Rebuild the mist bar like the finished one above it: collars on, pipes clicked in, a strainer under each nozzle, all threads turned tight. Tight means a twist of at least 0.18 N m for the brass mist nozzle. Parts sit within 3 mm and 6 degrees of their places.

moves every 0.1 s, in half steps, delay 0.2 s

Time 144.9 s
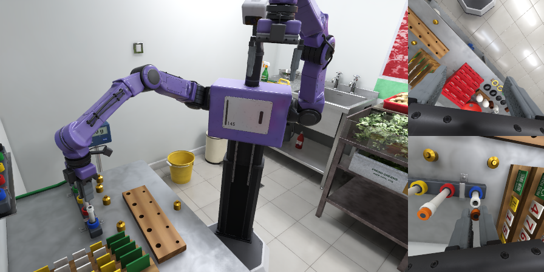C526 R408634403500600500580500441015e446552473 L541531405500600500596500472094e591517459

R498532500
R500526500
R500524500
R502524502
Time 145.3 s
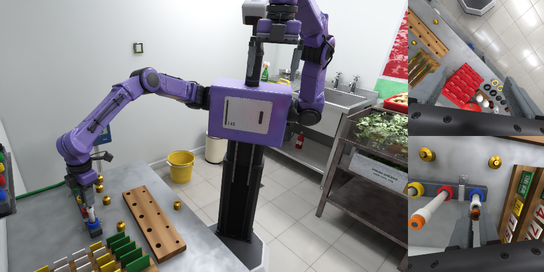C526 R408640403500600500580500441015e446554472 L541531405500600500596500472094e591517459

R500522500
R500514500
hold
hold
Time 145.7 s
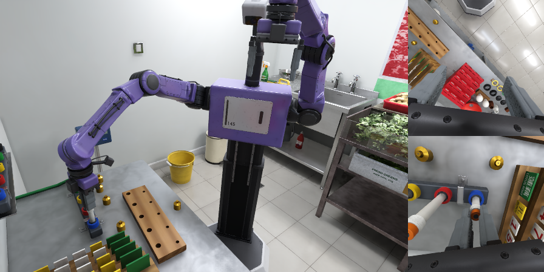C526 R408644403500600500580500441015e445556471 L542531405500600500596500472094e591517459

R500504500500498500534
hold
hold
hold
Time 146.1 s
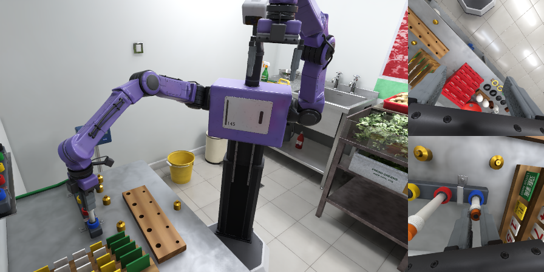C526 R408644403500600500581500441033e445556471 L542531405500600500596500472094e591517459

R504500504
R516506522500492500500
R531514541500482500500
R553524557500474500500e493448540
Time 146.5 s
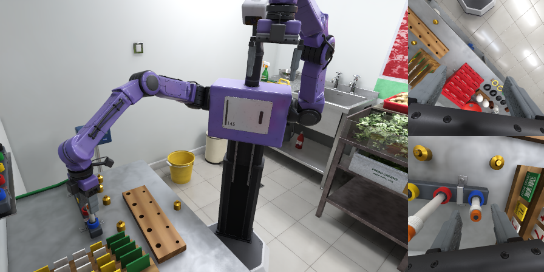C526 R409645403500600500581500441049e445556471 L541531405500600500596500472094e591517459

R573530557500472500500e499450536
R589536524500470500500
R590540488500470500500
R573548469502470500500
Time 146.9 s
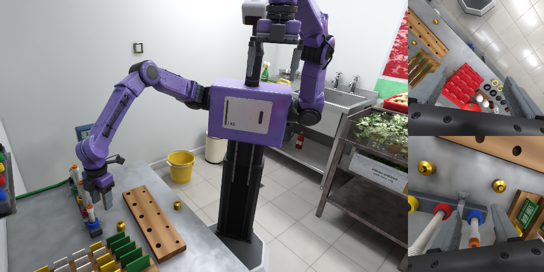C526 R418649412500600500589500454049e445549476 L541531405500600500596500472094e591517459

R551552469502474500500
R526538481500482500500
hold
hold
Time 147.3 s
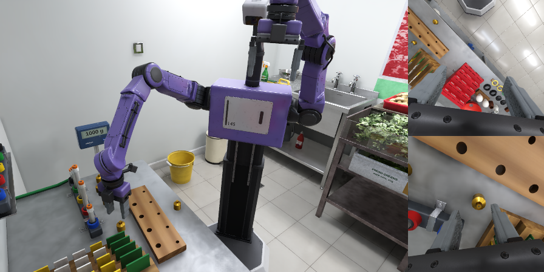C526 R430657408500600501595501470049e448550472 L542531404500600500596500472094e591517459

hold
hold
R500500498
hold
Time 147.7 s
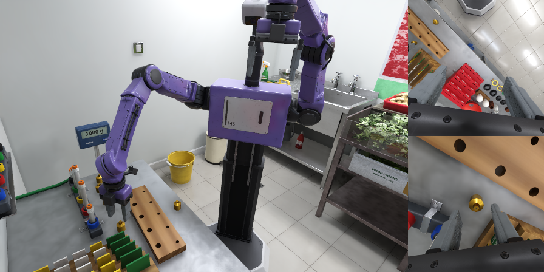C526 R430658407500600500596500472049e448551471 L541531405500600500596500472094e591517459

R500516500
R500540500
R500560500
R500566498
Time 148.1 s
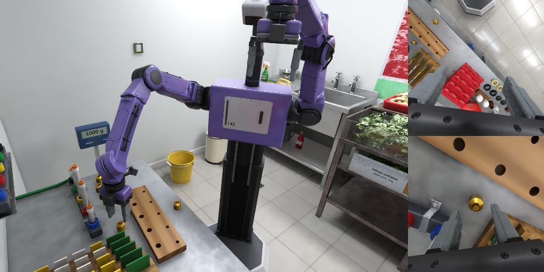C526 R430659407500600500596500472049e448552471 L542531405500600500596500472094e591517459

R500550498
R502528500
R500510502
hold
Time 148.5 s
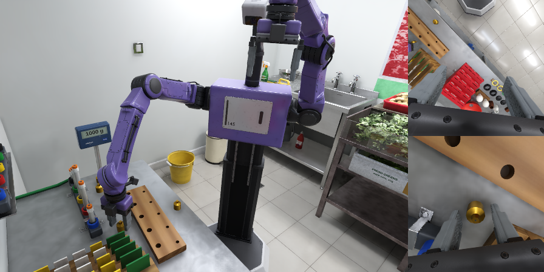C526 R430670407500600500596500472049e448558467 L541531404500600500596500472094e591517459

hold
hold
R500500500500500500476
hold
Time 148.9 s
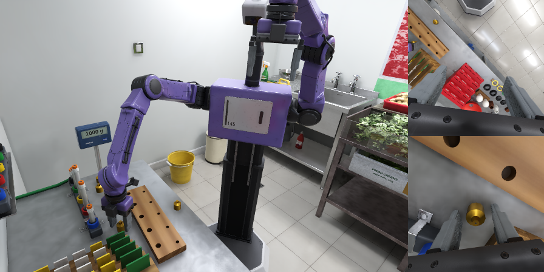C526 R430670407500600500596500472049e448559467 L542531405500600500596500472094e591517459

hold
hold
R500482500500500500495
R498452502
R494418508
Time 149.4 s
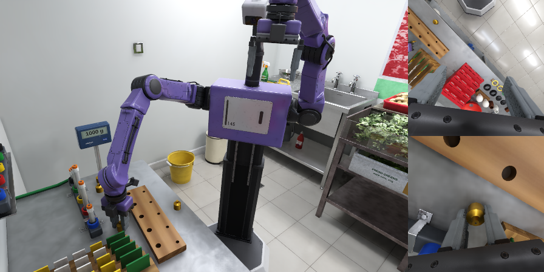C526 R430670407500600500596500472029e448559467 L542531405500600500596500472094e591517459

R488392520
R479382534e487426562
R467382551
R455394565502500498500
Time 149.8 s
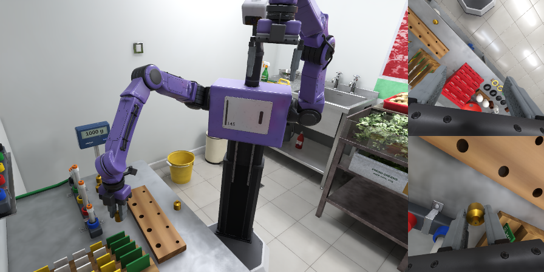C526 R429656409500600499596500472029e448551471 L541531404500600500596500472094e591517459

R443406575
R431414575
R419418568
R409418556
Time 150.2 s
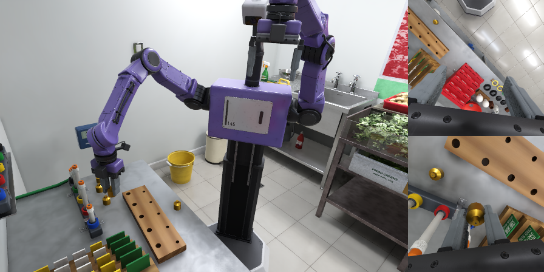C526 R421638419500600499596500472029e445539485 L541531405500600500596500472094e591517459

R403418544
R397420534
R395420526e476516518
R400426518e478522506
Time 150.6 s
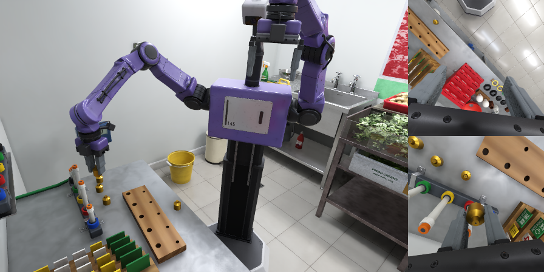C526 R405624429501600500596499472029e441536497 L542531405500600500596500472094e591517459

R412436512
R436454507
R464476505
hold
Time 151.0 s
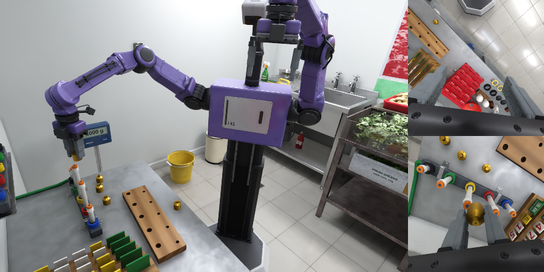C526 R389612432501600500596499472029e437539499 L541531405500600500596500472094e591517459

R498498500
hold
hold
R500520502486500504500
R500542504474500509500
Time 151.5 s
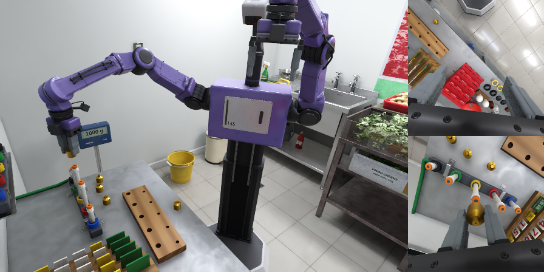C526 R386610432500600500596500472029e437540497 L542531405500600500596500472094e591517459

R500556508464500513500
R502554508462500513500
R504542508472498509500
R504530504
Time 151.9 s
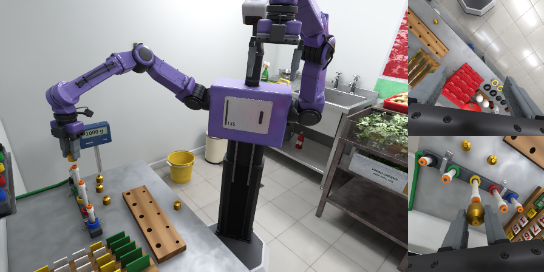C526 R385616433496599488596500471029e435539505 L541531404500600500596500472094e591517459

R504518500
R502512496
R500506494
R498502494502500500500
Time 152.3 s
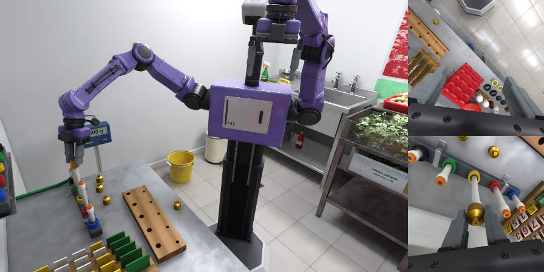C526 R386622434493597476596500472029e433539512 L541531405500600500596500472094e591517459

R496502494514502496500
R496504494526502491500
R498506494536500489500
R500510496536500489500
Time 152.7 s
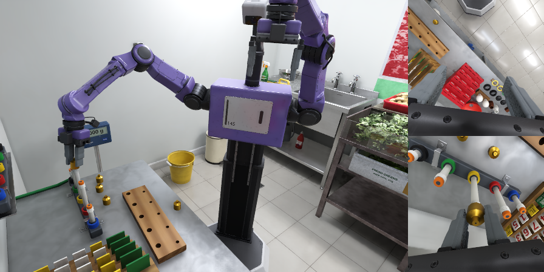C526 R386623433493597479596500472029e433540510 L542531405500600500596500472094e591517459

R502510496526500493500
R502512500
hold
hold
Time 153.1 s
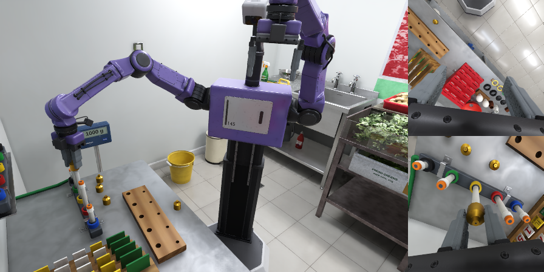C526 R385624432500600499596500472029e434544497 L542531404500600500596500472094e591517459

hold
hold
R500470500
R502438498
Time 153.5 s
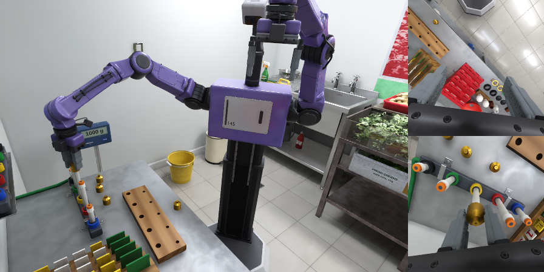C526 R386625432500600500596500472029e434545496 L541531405500600500596500472094e591517459

R506404492e512476508
R518400482
R535440455
R553498433
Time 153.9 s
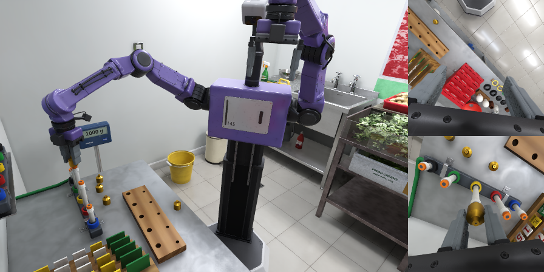C526 R386617432500600500596500472029e436542497 L541531405500600500596500472094e591517459

R556538423
R549546431
R531530457
hold
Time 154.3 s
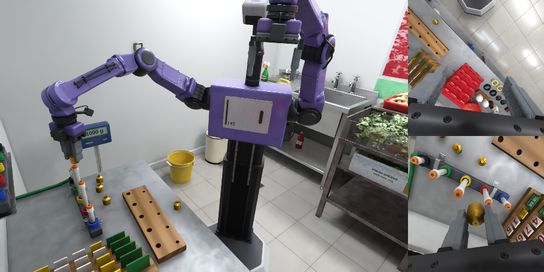C526 R393612423500600501596500472029e439541491 L542531405500600500596500472094e591517459

R504502498
hold
hold
R500522502486500504500
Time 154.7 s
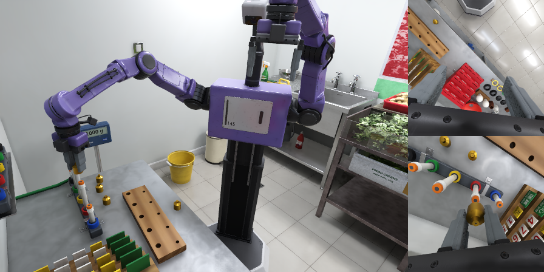C526 R397616417500600500596500472029e441542487 L541531405500600500596500472094e591517459

R500542504474500509500
R502556508462500511500
R502552508462500511500
R504542508472498507500
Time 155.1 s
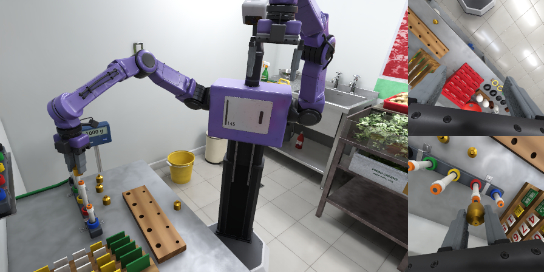C526 R397619417498600494596500472029e440541490 L541531404500600500596500472094e591517459

R504530504
R502518500
R500510496
R498506494
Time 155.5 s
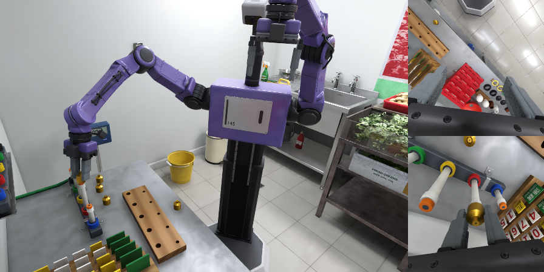C526 R397627419493597476596500472029e437539499 L541531405500600500596500472094e591517459

R498502494502502500500
R498502494512502498500
R498504492526500493500
R498508494536500489500
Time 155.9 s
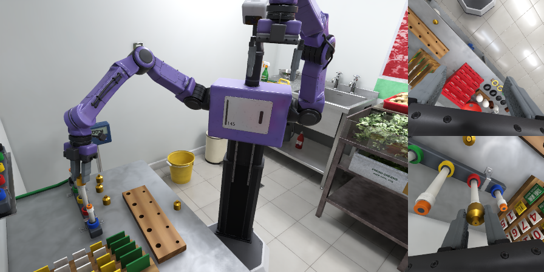C526 R397629418494597477596500472029e436540498 L542531405500600500596500472094e591517459

R500510494536500489500
R500512498526500493500
R502510500
hold
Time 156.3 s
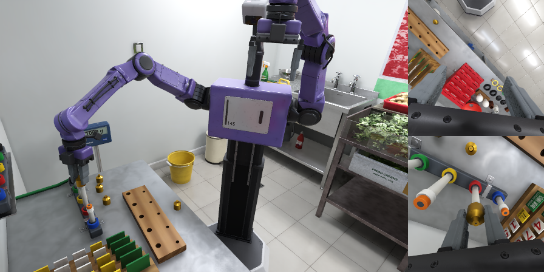C526 R397630417499600494596500472029e438545488 L542531405500600500596500472094e591517459

hold
hold
R500500500
hold
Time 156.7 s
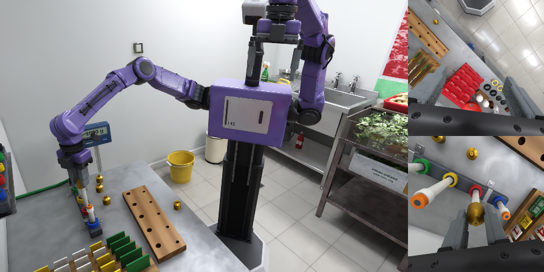C526 R397631417500600500596500472029e439547484 L541531405500600500596500472094e591517459

R500494500
R500468500
R500434500
R500398502e506470520
